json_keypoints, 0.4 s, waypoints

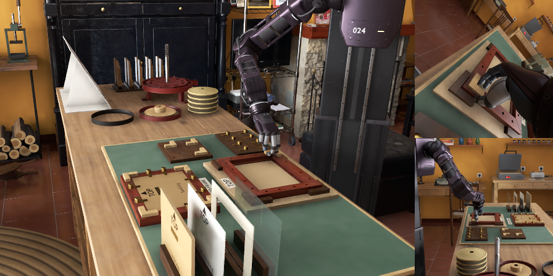R 292 -262 56, 1 -2 -100, 79 61 -1, 25, tips 12 19 104, 20 57 105, 5 56 105, -9 35 50, -19 34 45. Base. Camera 1566 -136 568, -91 -23 -35, -25 97 2
{"arm": {"points": [291.1, -258.8, 176.0, 274.4, -275.4, 56.2, 310.1, -248.2, 55.9], "thumb": [12.2, 19.4, 104.3], "index": [20.0, 57.5, 104.7], "middle": [5.1, 56.2, 104.8], "ring": [-8.7, 35.0, 49.6], "little": [-18.5, 34.1, 45.3]}, "base": [0.0, 0.0, 0.000]}

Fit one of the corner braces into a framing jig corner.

{"arm": {"points": [291.3, -258.4, 176.8, 275.0, -274.8, 57.0, 309.9, -248.1, 56.6], "thumb": [12.2, 20.4, 103.8], "index": [20.0, 57.8, 105.4], "middle": [5.1, 57.1, 104.8], "ring": [-8.6, 34.5, 54.4], "little": [-18.0, 33.5, 48.1]}, "base": [0.1, 0.0, 0.000]}
